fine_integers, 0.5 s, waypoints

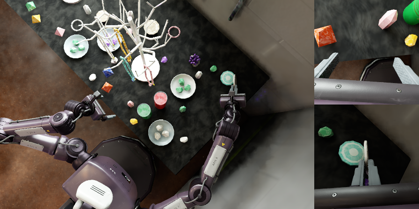R 832 -98 62, 74 33 -58, 62 -66 42, 6. L 315 281 61, 39 -19 -90, -17 -98 13, 110. Camera 413 19 1161, 8 9 -99, 71 -71 0
83209,-9838,6199,24274,12748,14070,567,31545,28090,6144,29027,-2037,6173,11000

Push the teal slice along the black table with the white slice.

83312,-9732,6126,24262,12759,14085,4,31537,28096,6142,29033,-2041,6190,11000
